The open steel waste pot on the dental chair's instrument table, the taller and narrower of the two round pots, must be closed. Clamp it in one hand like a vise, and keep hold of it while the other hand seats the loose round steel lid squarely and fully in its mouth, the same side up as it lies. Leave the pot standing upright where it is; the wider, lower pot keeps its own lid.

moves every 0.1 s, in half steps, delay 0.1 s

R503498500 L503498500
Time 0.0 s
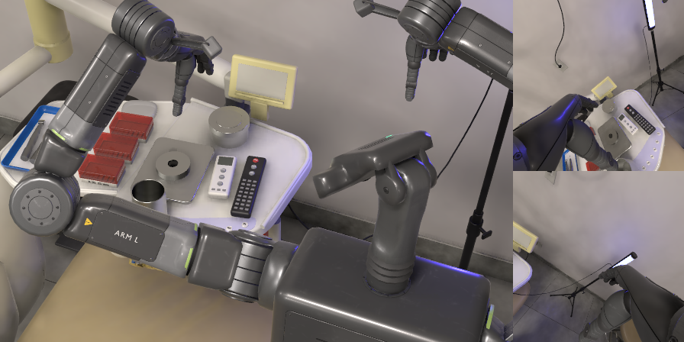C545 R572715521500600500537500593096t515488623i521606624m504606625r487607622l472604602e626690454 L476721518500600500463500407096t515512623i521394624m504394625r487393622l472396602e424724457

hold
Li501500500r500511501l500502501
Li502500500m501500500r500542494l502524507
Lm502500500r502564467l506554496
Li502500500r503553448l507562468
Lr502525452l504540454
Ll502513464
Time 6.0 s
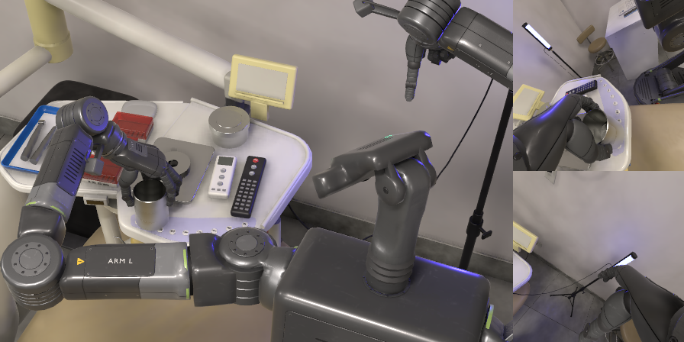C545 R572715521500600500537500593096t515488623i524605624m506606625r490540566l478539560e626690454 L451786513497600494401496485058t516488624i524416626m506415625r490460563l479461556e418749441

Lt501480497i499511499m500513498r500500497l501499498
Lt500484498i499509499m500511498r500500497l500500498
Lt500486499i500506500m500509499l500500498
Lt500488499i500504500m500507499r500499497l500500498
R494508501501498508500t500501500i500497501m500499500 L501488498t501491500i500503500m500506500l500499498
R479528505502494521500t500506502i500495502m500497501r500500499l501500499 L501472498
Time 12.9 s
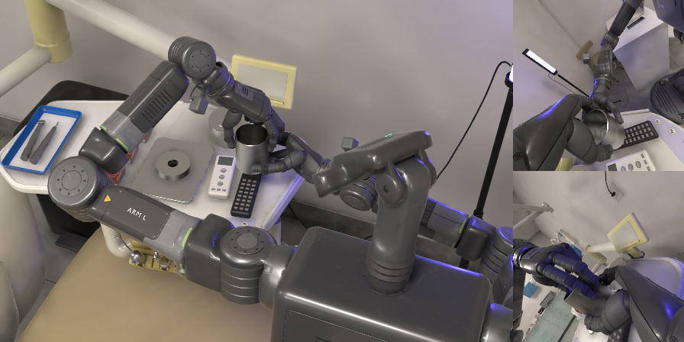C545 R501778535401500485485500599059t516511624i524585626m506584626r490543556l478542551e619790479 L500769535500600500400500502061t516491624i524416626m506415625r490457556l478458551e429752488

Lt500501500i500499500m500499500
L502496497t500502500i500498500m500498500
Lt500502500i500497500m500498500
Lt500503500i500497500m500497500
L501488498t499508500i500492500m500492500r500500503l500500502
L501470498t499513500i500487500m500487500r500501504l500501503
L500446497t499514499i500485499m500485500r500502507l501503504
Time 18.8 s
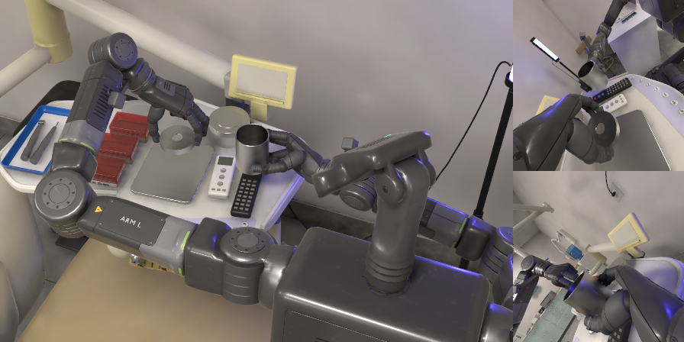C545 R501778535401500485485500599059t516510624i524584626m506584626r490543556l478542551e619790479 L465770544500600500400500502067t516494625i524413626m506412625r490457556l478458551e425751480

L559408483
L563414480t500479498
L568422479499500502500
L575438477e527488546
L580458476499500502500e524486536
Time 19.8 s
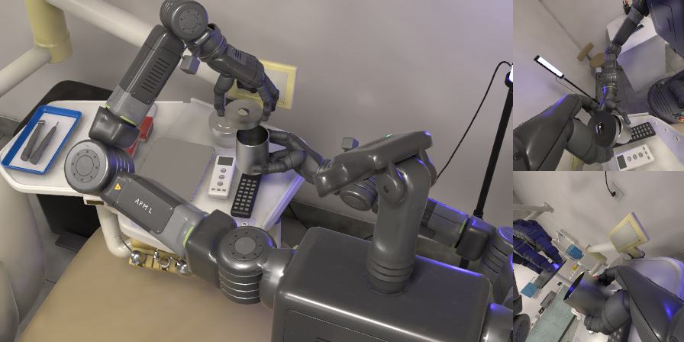C545 R501778535401500485485500599059t516510624i524584626m506584626r490543556l478542551e619790479 L499751535497600498400497503066t515493625i524412626m506411625r490457556l478458551e435750497

L515530493
L505520496
hold
Lt502479498
Lm500511499
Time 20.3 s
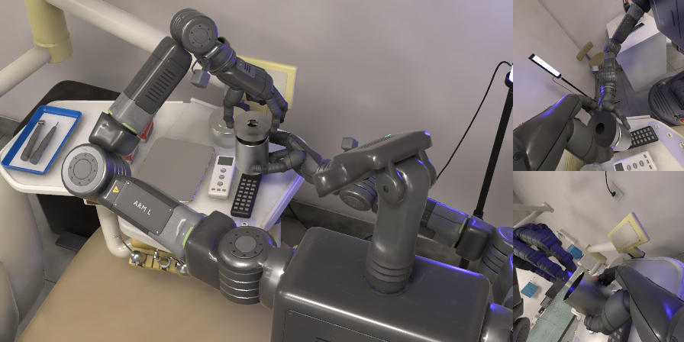C545 R501778535401500485485500599059t516510624i524584626m506584626r490543556l478542551e619790479 L501756534498600498400498503066t515494625i524413626m506411625r490457556l478458551e434751496

hold
L500502497
L498510499503500500500
L497512500t501480499m501510499
L500506500
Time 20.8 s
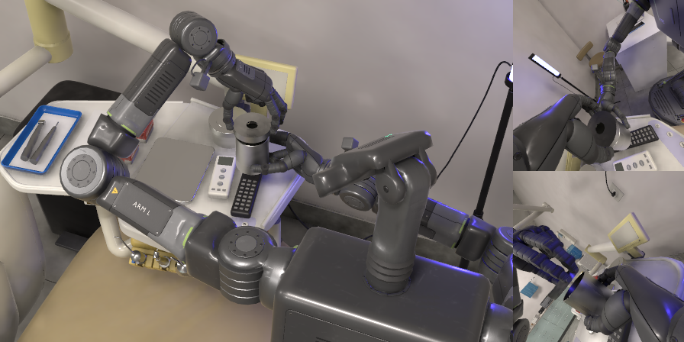C545 R501778535401500485485500599059t516510624i524584626m506584626r490543556l478542551e619790479 L500758535498600499400498503066t516493625i524412626m506412625r490457556l478458551e433751494

hold
hold
hold
L502502497
L502508497500500497500
L501512498
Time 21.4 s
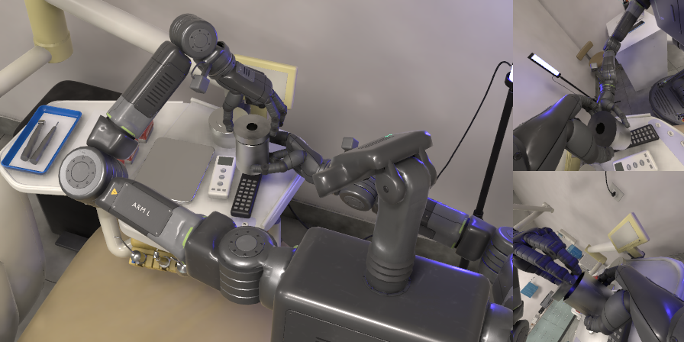C545 R501778535401500485485500599059t516510624i524584626m506584626r490543556l478542551e619790479 L501759535498600499400499503067t516494625i524413626m507411625r490457556l478458551e432751494

L501512498
L502512497
L502510497
L502510497
L500510497
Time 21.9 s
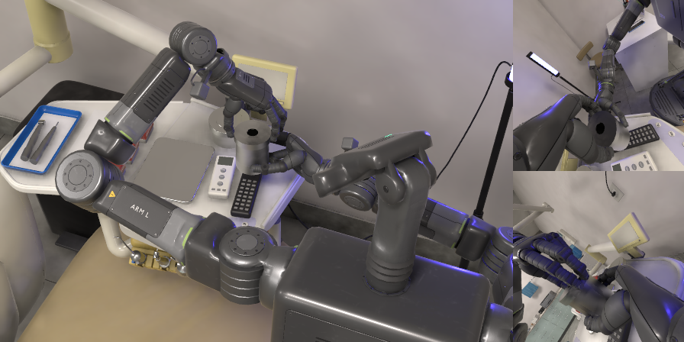C545 R501778535401500485485500599059t516510624i524584626m506584626r490543556l478542551e619790479 L501763535499600499400499503067t516494625i524413626m507411625r490457556l478458551e431752492

L500506497
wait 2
L502498497t500484499i499508500m500508499
L502496497t500495500i500503500m500503500
Lt500501500i500499500m500499500
Lt500501500i500498500
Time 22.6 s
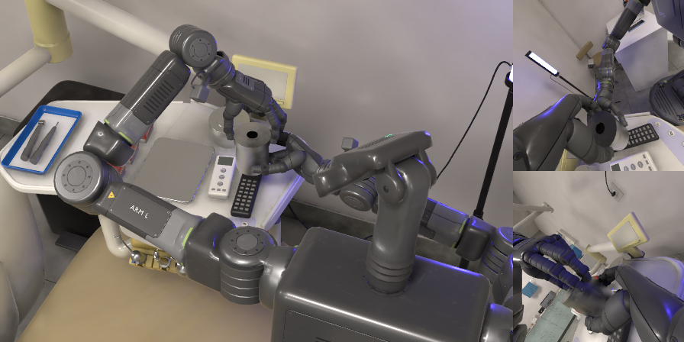C545 R501778535401500485485500599059t514510624i524584626m506584626r490543556l478542551e619790479 L501764535499600499400499503068t515495624i524412626m507411625r490457556l478458551e431752491

Lt500501500i500498500m500498500
L501500498t500502500i500497500m500497500
L501508498t500506500i500494500m500494500r500501501l500501501
Rt503512499i500494499 L500516497t500506500r500500503
L501520496r500501504l501502505
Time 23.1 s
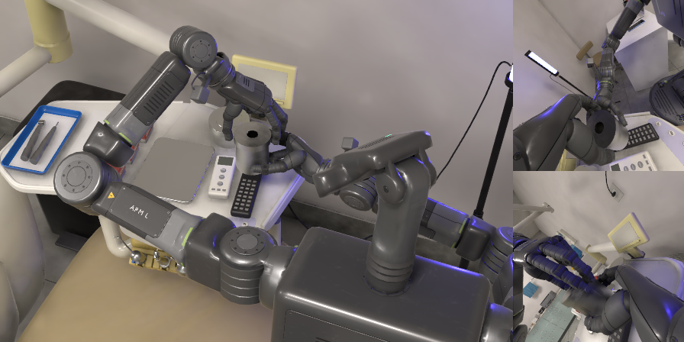C545 R501778535401500485485500599059t515510624i524584626m506584626r490543556l478542551e619790479 L501766535499600498400499503080t515501624i524406626m507405625r490457557l478459552e430752490

L501520496t500497500i500502500m500504500r500503509l501502508
L502512497t500490500i500508500m500510500
Rt500511500i500495500m499495499 Lt500488500i500511500m500512500
L501498498t500490500i500510500m500506500
Rt500510500 Lt500493500i499502500m500504500r500500499
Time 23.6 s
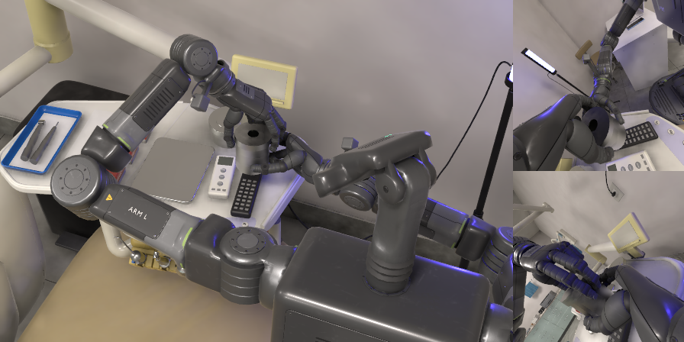C545 R501778535401500485485500599059t516509624i524584625m506584625r490543556l478542551e619790479 L501769535499600498400499503062t515492624i524415626m507415625r490460566l479461559e429753489

Rt500512500 Lt500482499i499506500m499509499r500500497l500500498
Rt501513499i500494500m500494499 Lt501471495i499512499m499515497l501500497
Rt501514499m500493499 Lt502471495i499514499r500500497
Rt501515499i499493500 Li499514499m500516497r500500497l501499497
Lt502477497i499511499m500513498r500500497
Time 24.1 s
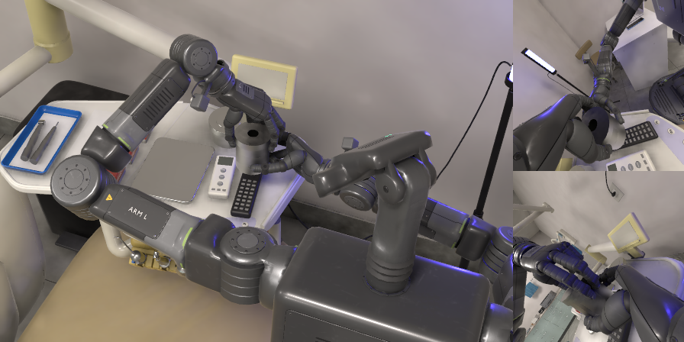C545 R501778535401500485485500599059t516510625i524584625m506584625r490543556l478542551e619790479 L500769535499600498400499503058t515489624i524416625m506416625r490460562l479461556e429753489

Rt500514499 Lt502481498i499509500m500511499r500500497l500500498
Lt501485499i499507500m500509499r500500497l500500498
Lt501487499i499506500m500507499l500500498
Lt501489499i499505500r500499498l500499498
Rt500507500i500496500m500496499 Lt501489499r500499498l500499498
R502498497t501500500i500499500m500499500 Lt501488499
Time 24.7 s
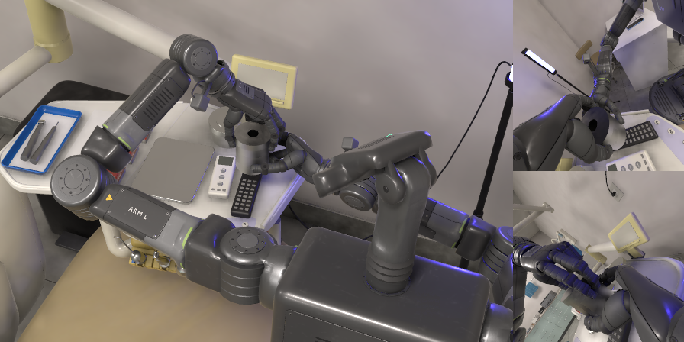C545 R501778535401500485485500599059t515510625i523584625m506584625r490543556l478542551e619790479 L500769535499600498400499503059t515490624i524416626m506416625r490460558l478460552e429753489

R504498498t500499500i500501500m500501500 Lt501487499i500506500r500499499l500499499
Rt500499500i500502500m500502500 Lt501486499l500499499
Rt500498500i500503500m500503500 Lr499498499
Rt500498500i500503500m500503500
R510496497t500492500i500508500m500508500r500498504l500499503 L491496496
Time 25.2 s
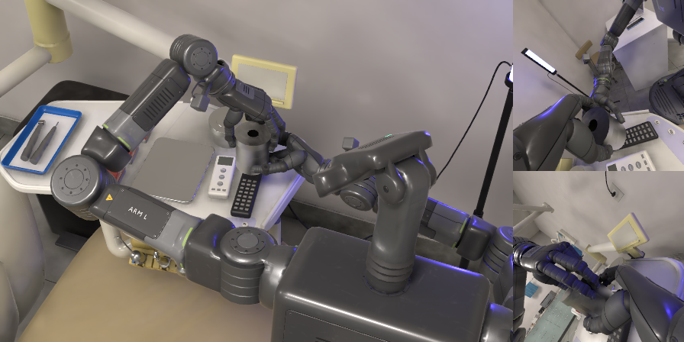C545 R502778535401500485485500599065t516507625i524587625m506587626r490543556l478542551e620790479 L500769535499600498400499503059t515490624i524416626m506416625r490458556l478458551e429753489

R524496500t499489500i500511500m500511500 L471492492
R541498504i500509500r500498507l501498506 L449488486
R554498506i500504500r500500504l500499504 L429488479500498500500
R564498506r500500504l500500503 L414488469500494500500
R567496506l500500502 L407492459497490500500
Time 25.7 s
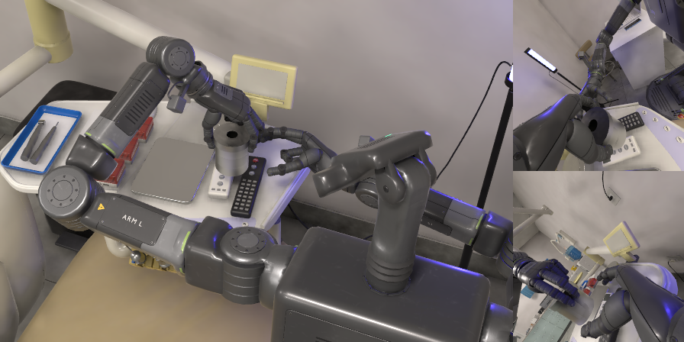C545 R512778536401500486486500599087t515496625i524598626m506598626r490541563l478540557e630785478 L486767531499600499400499501059t515490624i524416626m506416625r490458556l478458551e424751477

R566498507r500500502 L402496451497488500500e472488407
R560496505r500500502 L405498448497488500500e477492403
R544498504m501500500l500500501 L406498449497488500500e484494408
R522498501r500499501 L411498450497488500500e490496417
R506498499 L419510455499490502500
